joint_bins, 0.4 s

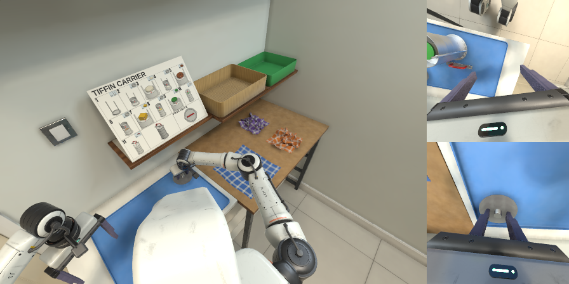R joints 92 29 -108 61 -95 57 -141, 696 -251 28, 41 -2 -91, 4 100 0, 47. L joints 112 40 -88 98 -70 103 -92, 440 181 238, 0 -1 -100, -47 88 0, 128. Torso joints 281. Base. Camera 38 -4 900, 59 -43 -69, -62 -78 -5

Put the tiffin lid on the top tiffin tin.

128 129 128 129 128 127 128 73 128 128 128 128 128 128 128 255 128 128 128 128
